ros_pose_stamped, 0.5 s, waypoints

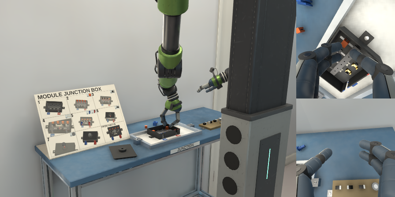R 503 -400 1063, 82 2 -58, 3 -100 0, 50, tips 0 -34 145, 12 33 146, -12 33 147. L 490 -120 909, 24 10 -97, -82 -52 -25, 14, tips 0 16 145, 12 -15 146, -12 -15 146. Base. Camera -689 899 1434, 78 -58 -24, -60 -80 0
right_pose: {position: {x: 0.5029, y: -0.3998, z: 1.0628}, orientation: {x: -0.887, y: -0.014, z: -0.461, w: 0.006}}
right_gripper: {position: 0.0504}
right_thumb: {thumb_x: 0.0000, thumb_y: -0.0344, thumb_z: 0.1452}
right_index: {index_x: 0.0115, index_y: 0.0332, index_z: 0.1465}
right_middle: {middle_x: -0.0115, middle_y: 0.0330, middle_z: 0.1467}
left_pose: {position: {x: 0.4898, y: -0.1199, z: 0.9090}, orientation: {x: -0.867, y: 0.481, z: -0.081, w: 0.102}}
left_gripper: {position: 0.0139}
left_thumb: {thumb_x: 0.0000, thumb_y: 0.0161, thumb_z: 0.1451}
left_index: {index_x: 0.0115, index_y: -0.0152, index_z: 0.1464}
left_middle: {middle_x: -0.0115, middle_y: -0.0146, middle_z: 0.1462}
base: {forward: 0.0000, left: 0.0000, turn_left: 0.000}

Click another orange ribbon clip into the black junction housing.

right_pose: {position: {x: 0.5033, y: -0.3997, z: 1.0630}, orientation: {x: -0.887, y: -0.014, z: -0.461, w: 0.006}}
right_gripper: {position: 0.0506}
right_thumb: {thumb_x: 0.0000, thumb_y: -0.0350, thumb_z: 0.1451}
right_middle: {middle_x: -0.0115, middle_y: 0.0326, middle_z: 0.1466}
left_pose: {position: {x: 0.4800, y: -0.1192, z: 0.8995}, orientation: {x: -0.863, y: 0.494, z: -0.033, w: 0.102}}
left_gripper: {position: 0.0138}
left_thumb: {thumb_x: 0.0000, thumb_y: 0.0160, thumb_z: 0.1446}
left_index: {index_x: 0.0115, index_y: -0.0150, index_z: 0.1465}
left_middle: {middle_x: -0.0115, middle_y: -0.0138, middle_z: 0.1462}
base: {forward: 0.0001, left: -0.0001, turn_left: 0.000}
